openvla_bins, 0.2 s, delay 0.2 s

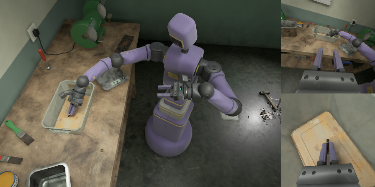R -369 100 1062, -40 90 16, -84 -43 33, 6. L 83 -9 827, -97 1 24, 12 -84 53, 28. Camera 924, 0 -62 -79

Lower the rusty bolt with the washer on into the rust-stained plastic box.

128 128 128 128 128 128 0 128 128 128 128 128 128 107
